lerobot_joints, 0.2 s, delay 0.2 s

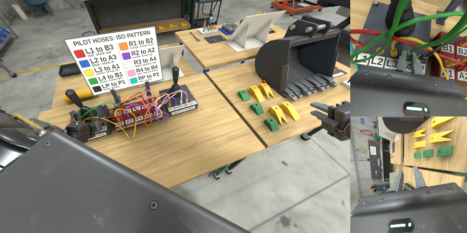R joints 79 65 -88 116 -20 -28 -21, 634 -302 306, 83 35 -44, -20 -56 -81, 27. L joints 18 89 -91 124 32 -62 -75, 298 600 72, 48 51 -71, 71 -70 -1, 13. Torso joints 807. Base. Head 25 53. Camera 117 31 694, 54 26 -80, 42 -91 0
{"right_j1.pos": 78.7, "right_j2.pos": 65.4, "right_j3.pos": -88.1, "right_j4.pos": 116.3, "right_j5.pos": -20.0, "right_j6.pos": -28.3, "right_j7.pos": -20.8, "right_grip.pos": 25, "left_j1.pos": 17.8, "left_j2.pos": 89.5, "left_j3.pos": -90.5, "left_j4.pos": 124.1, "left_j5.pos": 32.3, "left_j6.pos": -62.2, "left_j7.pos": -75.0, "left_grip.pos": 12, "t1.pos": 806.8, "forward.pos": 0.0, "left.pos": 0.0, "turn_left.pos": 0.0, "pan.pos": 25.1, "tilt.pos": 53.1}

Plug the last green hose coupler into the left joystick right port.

{"right_j1.pos": 78.7, "right_j2.pos": 65.5, "right_j3.pos": -88.1, "right_j4.pos": 116.3, "right_j5.pos": -20.0, "right_j6.pos": -28.3, "right_j7.pos": -20.8, "right_grip.pos": 25, "left_j1.pos": 17.7, "left_j2.pos": 89.4, "left_j3.pos": -90.7, "left_j4.pos": 124.2, "left_j5.pos": 33.1, "left_j6.pos": -62.3, "left_j7.pos": -75.6, "left_grip.pos": 23, "t1.pos": 806.8, "forward.pos": 0.0, "left.pos": 0.0, "turn_left.pos": 0.0, "pan.pos": 25.0, "tilt.pos": 53.1}
